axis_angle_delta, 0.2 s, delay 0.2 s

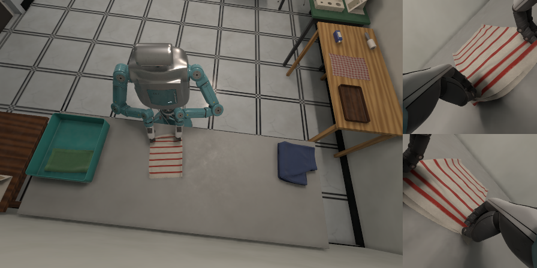R 381 -91 816, -1 0 -100, 100 0 -1, 1, tips 16 39 123, 21 55 125, 4 55 124. L 381 100 824, -3 0 -100, -100 0 3, 0, tips 15 -45 122, 20 -53 125, 5 -51 123. Base. Camera 927 160 2195, -38 8 -92, 6 100 6

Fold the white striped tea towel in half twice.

right gripper: 0.0; thumb: 0.1 1.4 -0.5; index: -0.1 -1.0 -0.4; middle: 0.0 -0.4 -0.2
left position: 0.0 0.0 0.0; thumb: 0.2 -1.0 -0.4; index: -0.1 1.0 -0.4; middle: 0.0 0.1 0.0
base: 0.0 0.0 0.0
